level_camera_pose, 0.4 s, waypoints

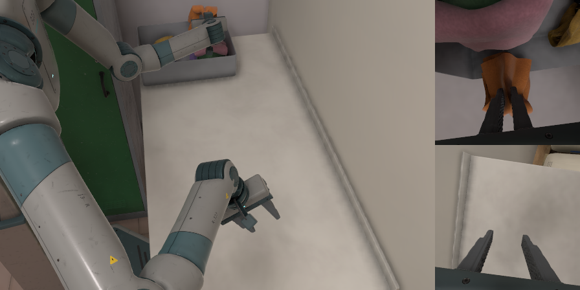R 98 872 560, 42 88 20, -85 46 -24, 58. L -65 880 1518, -15 32 93, -99 0 -16, 14. Base. Camera 1029, -1 73 68, 100 1 0
R525718390542588520415546476058 L484720630485532593401500484014 B500500500

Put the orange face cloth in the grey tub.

L485723628484531594401500484013
